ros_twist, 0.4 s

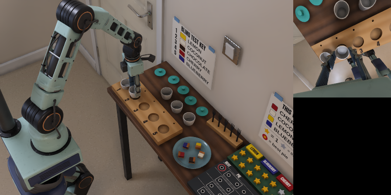R 467 116 902, 1 0 -100, -19 -98 0, 52. Base. Camera -136 -929 2164, 36 57 -74, 83 -56 -2

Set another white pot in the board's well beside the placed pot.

twist: {linear: {x: -0.003, y: 0.001, z: -0.020}, angular: {x: 0.00, y: 0.00, z: 0.02}}
gripper: {position: 0.049}
cmd_vel: {linear: {x: 0.000, y: 0.000}, angular: {z: 0.000}}
